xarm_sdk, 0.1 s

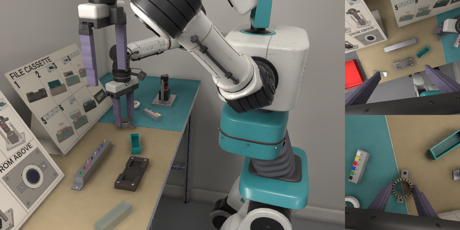R 517 4 881, 0 0 -100, 21 98 0, 57. L 399 267 1169, 0 0 -100, 0 -100 0, 128. Base. Camera 0 879 1404, 31 -84 -44, -94 -35 2
right.set_servo_cartesian([516.9, 3.5, 881.1, -179.9, 0.0, 167.9])
right.set_gripper_position(378)
left.set_servo_cartesian([399.4, 267.4, 1169.2, 180.0, 0.0, 0.1])
left.set_gripper_position(850)
base.move(0.0, 0.0, 0.0)

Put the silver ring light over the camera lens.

right.set_servo_cartesian([516.3, 1.3, 915.1, -179.9, 0.0, 168.4])
right.set_gripper_position(313)
left.set_servo_cartesian([399.1, 267.4, 1169.4, 180.0, 0.0, 0.1])
base.move(0.1, 0.0, 0.0)
